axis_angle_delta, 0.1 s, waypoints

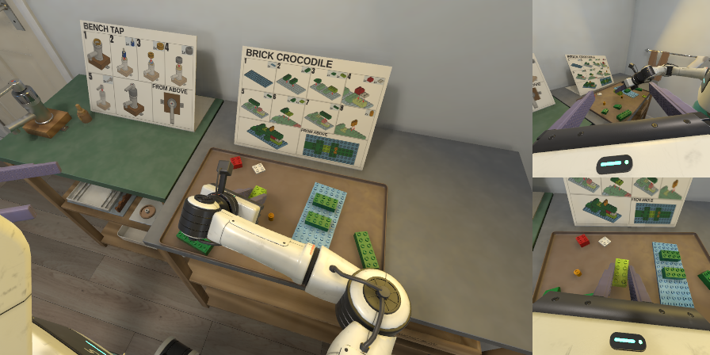R 551 31 80, 71 -2 -70, -3 -100 0, 30. L 288 336 264, 66 -75 -7, -71 -65 29, 128. Base. Camera 206 -178 692, 54 27 -80, 44 -90 -1

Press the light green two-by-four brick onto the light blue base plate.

right position: -0.9 -8.7 1.9; rotation: -0.15 0.22 -0.96 1.2; gripper: 0.0
left position: 0.0 0.0 0.0
base: 0.0 0.0 0.0
